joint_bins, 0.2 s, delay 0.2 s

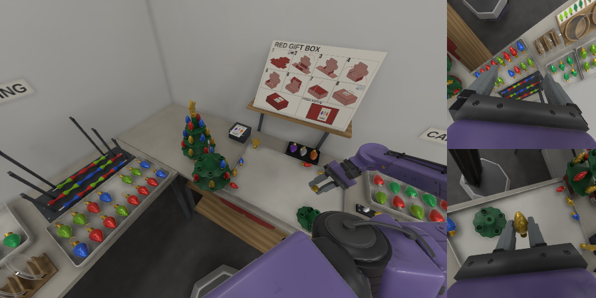R joints 63 130 87 109 -14 -87 50, 218 -511 167, 19 60 -77, 87 27 42, 28. L joints 168 44 16 89 -10 -110 34, 475 401 424, 0 0 -100, 21 98 -1, 94. Torso joints 753. Base. Head -28 46. Camera 121 -38 710, 61 -33 -72, -47 -88 0

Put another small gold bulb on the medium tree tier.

130 103 123 118 159 126 145 62 128 128 128 128 128 128 128 255 128 128 128 128 128 128
